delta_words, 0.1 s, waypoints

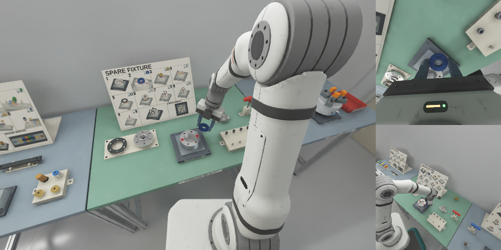R 77 552 467, -18 98 -10, 89 12 -45, 47. Camera 1489, 0 76 65, 100 0 0

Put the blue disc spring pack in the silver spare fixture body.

R left 9 up 14 near 9 tipaway 1 ccw 10 tipright 2 close 9
